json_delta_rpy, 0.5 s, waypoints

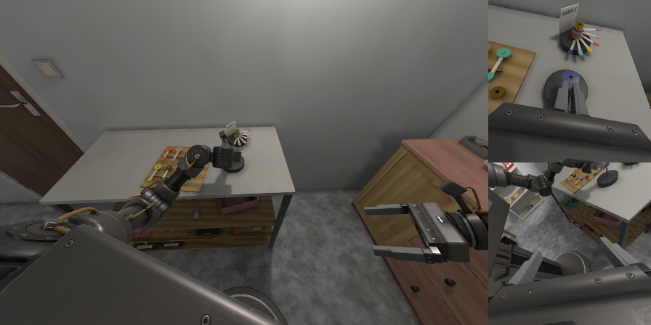R 381 -203 247, -6 83 -56, 97 -9 -24, 110. L 635 290 102, 73 22 -64, 28 -96 -1, 8. Camera 125 29 630, 65 25 -72, 36 -93 0

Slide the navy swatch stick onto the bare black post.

{"right": {"position": {"x": 0.1, "y": 0.1, "z": -0.1}}, "left": {"position": {"x": 1.0, "y": -0.7, "z": -8.6}, "rotation": {"roll": -0.2, "pitch": 0.0, "yaw": -1.1}, "grip": 0.05}}
